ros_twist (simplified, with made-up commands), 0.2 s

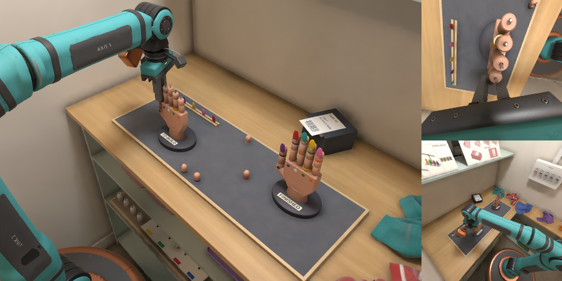R 489 245 999, 0 0 -100, -74 -67 0, 17. Camera 225 -632 1604, 33 68 -66, 90 -44 0

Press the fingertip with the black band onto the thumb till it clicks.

twist: {linear: {x: -0.001, y: 0.001, z: 0.000}, angular: {x: 0.00, y: 0.00, z: 0.00}}
gripper: {position: 0.000}
